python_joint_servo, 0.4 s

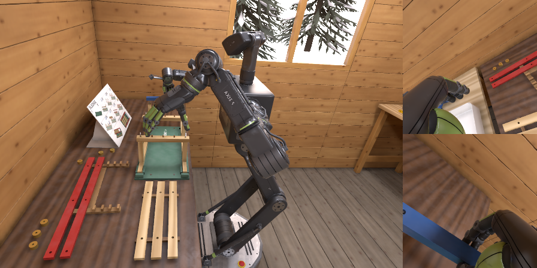R joints 27 76 -21 101 41 -108 97, 391 -571 216, -2 -1 -100, -1 -100 1, 21, tips 15 28 124, 24 64 126, 6 65 125, -10 43 56, -22 42 51. L joints 121 82 -70 113 89 -106 38, 360 399 489, 1 0 -100, -99 -17 -1, 96, tips 15 12 123, 21 -106 124, 4 -106 125, -13 -107 122, -28 -104 102. Torso joints 459. Base. Camera 348 1046 831, -12 -87 -48, -99 10 7
right.servo_j([0.469, 1.321, -0.365, 1.764, 0.714, -1.885, 1.697])
right.gripper.move(0.021)
right.move_thumb(0.015, 0.028, 0.124)
right.move_index(0.024, 0.064, 0.126)
right.move_middle(0.006, 0.065, 0.125)
right.move_ring(-0.010, 0.043, 0.056)
right.move_little(-0.022, 0.042, 0.051)
left.servo_j([2.106, 1.426, -1.216, 1.977, 1.561, -1.853, 0.672])
left.gripper.move(0.096)
left.move_thumb(0.015, 0.012, 0.123)
left.move_index(0.021, -0.106, 0.124)
left.move_middle(0.004, -0.106, 0.125)
left.move_ring(-0.013, -0.107, 0.122)
left.move_little(-0.028, -0.104, 0.102)
torso.move(0.459)
base.move(0.000, 0.000, 0.000)

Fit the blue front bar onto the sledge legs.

right.servo_j([0.415, 1.308, -0.376, 1.754, 0.695, -1.832, 1.731])
right.gripper.move(0.007)
right.move_thumb(0.016, 0.040, 0.121)
right.move_index(0.023, 0.056, 0.124)
right.move_middle(0.006, 0.059, 0.124)
